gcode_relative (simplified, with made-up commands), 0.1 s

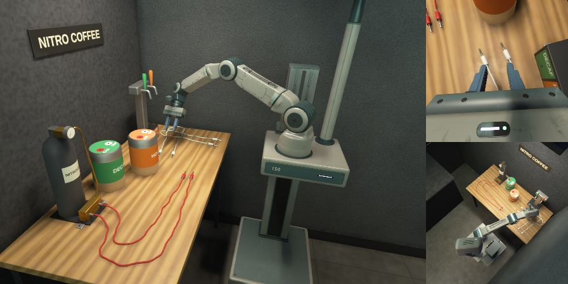R -71 -637 125, 57 -9 -82, -16 -99 -1, 36. Base. Camera 1192 -129 738, -87 -19 -45, -23 97 4

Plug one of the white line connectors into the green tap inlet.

G91 G1 X3.1 Y-11.5 Z-9.5
